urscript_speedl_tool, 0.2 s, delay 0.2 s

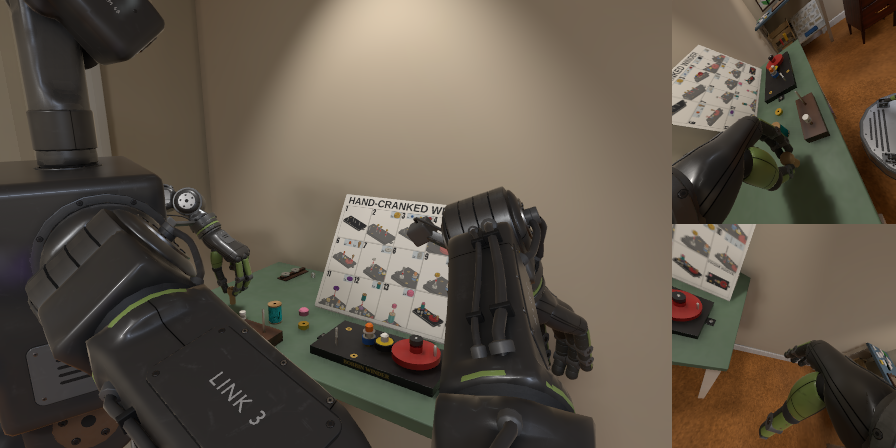R 213 296 440, -1 100 0, 84 1 54, 96, tips 15 -12 123, 21 106 124, 4 106 125, -13 107 122, -28 104 102. L -248 387 930, 1 100 -1, -95 1 32, 14, tips 15 -33 124, 24 -62 125, 6 -62 125, -10 -42 57, -21 -41 52. Base. Camera 1264, 0 24 97, 100 1 0

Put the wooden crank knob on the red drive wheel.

speedl(in_tool([-0.001, 0.003, 0.002, 0.00, 0.00, 0.00]), a=5) # right
rq_move(0) # right
set_thumb([0.000, 0.000, 0.000]) # right
set_index([0.000, 0.000, 0.000]) # right
set_middle([0.000, 0.000, 0.000]) # right
set_ring([0.000, 0.000, 0.000]) # right
set_little([0.000, 0.000, 0.000]) # right
speedl(in_tool([0.114, -0.203, -0.013, -0.02, 0.00, -0.30]), a=5) # left
rq_move(255) # left
set_thumb([0.000, 0.000, 0.000]) # left
set_index([0.000, 0.000, 0.000]) # left
set_middle([0.000, 0.000, 0.000]) # left
set_ring([-0.005, -0.004, -0.002]) # left
set_little([0.000, 0.000, 0.000]) # left
set_base([0.000, 0.000, 0.00])
